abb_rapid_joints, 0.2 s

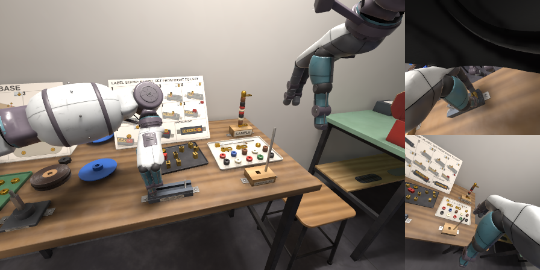R joints 136 58 -67 122 -102 97 -120, 658 -217 283, 0 0 -100, 100 0 0, 119, tips 21 -14 152, 30 130 154, 6 130 155. L joints 125 43 -88 96 127 -102 -102, 645 156 47, -2 -1 -100, 94 35 -2, 3, tips 21 -41 153, 24 -74 155, 9 -55 79. Torso joints 287. Camera 267 2 423, 88 2 -48, 3 -100 0
T_ROB_R: MoveAbsJ [135.9,58.2,-66.8,121.7,-101.9,97.1,-120.1], vmax, fine, tool0;
T_ROB_R: g_MoveTo 119.0;
T_ROB_R: Set_thumb [21.3,-13.5,151.9];
T_ROB_R: Set_index [30.0,129.6,153.6];
T_ROB_R: Set_middle [5.7,130.2,154.5];
T_ROB_L: MoveAbsJ [125.1,42.8,-87.5,96.0,127.2,-101.6,-101.7], vmax, fine, tool0;
T_ROB_L: g_MoveTo 3.5;
T_ROB_L: Set_thumb [21.2,-40.9,153.2];
T_ROB_L: Set_index [23.8,-74.2,155.0];
T_ROB_L: Set_middle [8.7,-55.3,79.1];
Set_torso [286.9];

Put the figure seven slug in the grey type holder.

T_ROB_L: MoveAbsJ [125.1,42.8,-87.5,96.0,127.2,-101.6,-101.8], vmax, fine, tool0;
T_ROB_L: g_MoveTo 0.0;
T_ROB_L: Set_thumb [22.6,-47.9,151.6];
T_ROB_L: Set_index [24.8,-66.8,153.0];
T_ROB_L: Set_middle [8.7,-54.9,79.2];
